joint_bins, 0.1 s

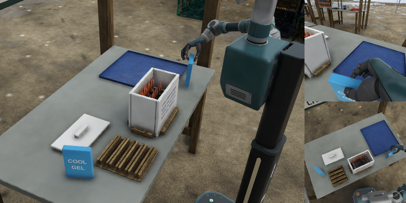R joints 66 68 -86 62 144 -62 -47, 530 -382 176, -24 49 -84, 89 46 2, 34, tips 25 29 126, 25 64 124, 4 92 125, -12 91 122, -28 99 105. Torso joints 732. Base. Camera -326 1082 1063, 50 -65 -58, -77 -63 4

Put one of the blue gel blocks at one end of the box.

136 129 131 137 120 120 136 52 128 128 128 128 128 128 128 128 128 128 128 128 128 128 128 128 128 128 128
